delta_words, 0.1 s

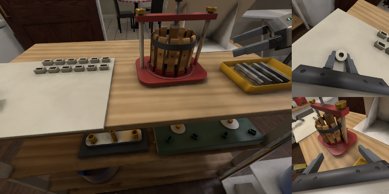R 289 150 391, -75 53 39, 46 0 89, 110. L -518 258 289, -33 70 64, 89 0 46, 30. Base. Head 5 44. Camera 282, 0 70 72, 100 0 0

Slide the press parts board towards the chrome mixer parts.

R left 1 away 1 tipaway 0 close 1 L right 4 down 7 away 26 tipnear 1 close 9 B500500500 E501500
